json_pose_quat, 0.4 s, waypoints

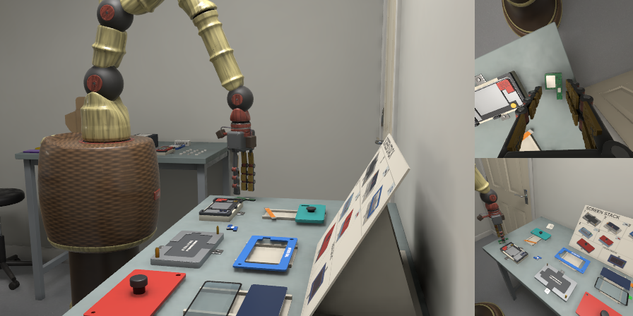R 498 -49 46, 1 0 -100, 43 90 0, 50. Camera 700 -1575 389, -14 98 -16, 99 14 -2
{"arm": {"position": [0.498, -0.049, 0.046], "rotation": [0.004, 0.221, 0.975, 0.001], "gripper": 0.050}}

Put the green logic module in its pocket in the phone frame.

{"arm": {"position": [0.498, -0.049, 0.019], "rotation": [0.004, 0.221, 0.975, 0.000]}}
